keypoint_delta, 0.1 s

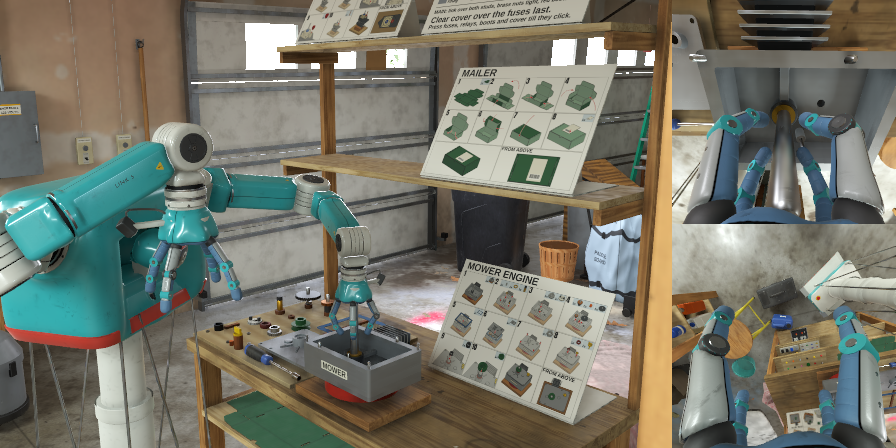R -220 308 981, 1 100 1, 32 -1 95, 126, tips 0 -73 123, 72 0 123, 0 72 123, -72 0 123. L 32 584 1523, 0 100 0, 100 0 -7, 47, tips 0 30 123, 30 0 123, 0 -30 123, -30 0 123. Base. Camera 751, 0 21 98, 100 2 0

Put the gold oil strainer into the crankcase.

R500500500i500500500r500500500 L500461500505500500496500501t500499500i500500500m500499500r499500500 B500500500
